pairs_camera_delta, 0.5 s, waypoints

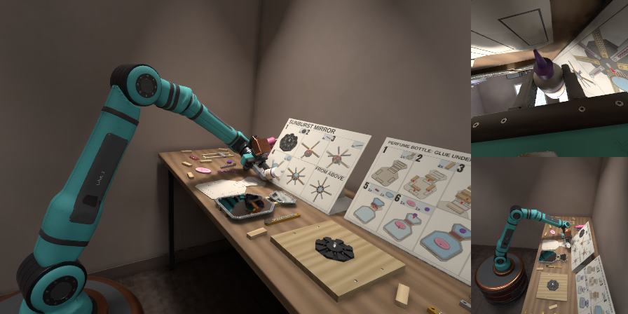R 132 76 1097, 53 64 -56, 79 -12 61, 39. Base. Camera 408, 6 -96 -27

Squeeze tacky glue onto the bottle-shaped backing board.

position x=-28 y=-51 z=+8 rotation rx=+9.9 ry=-2.6 rz=+8.5 grip=-10 | base forward=+0 left=+0 turn_left=+0.0
